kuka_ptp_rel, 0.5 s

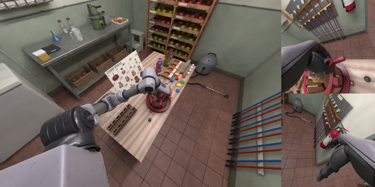R joints 32 93 125 89 -85 35, 423 -451 501, 0 0 -100, 100 0 0, 96, tips 15 -12 123, 26 105 124, 5 106 125, -16 106 122, -40 102 103. L joints 12 38 126 50 -92 1, 475 333 231, -1 0 -100, -89 45 1, 25, tips 15 -26 124, 22 -67 125, 5 -67 125, -12 -43 56, -28 -40 50. Torso joints 785. Base. Head 65 54. Camera 190 66 789, 24 53 -81, 91 -42 0

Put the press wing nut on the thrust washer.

R: PTP_REL {A1 -0.12, A2 0.20, A3 -0.01, A4 0.09, A5 0.22, A6 -0.01}
L: PTP_REL {A1 12.31, A2 5.53, A3 -17.88, A4 8.08, A5 1.00, A6 -9.29}
L: GRIP(10.9)
